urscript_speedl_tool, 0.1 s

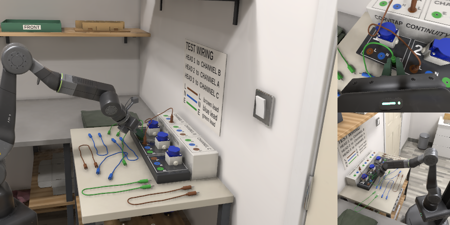R -103 581 1454, 49 73 47, 70 0 -72, 12. Base. Camera 636, 1 31 95, 100 -4 0

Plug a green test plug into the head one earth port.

speedl(in_tool([0.000, 0.000, 0.000, 0.00, 0.00, 0.00]), a=5)
rq_move(200)
set_base([0.000, 0.000, 0.00])
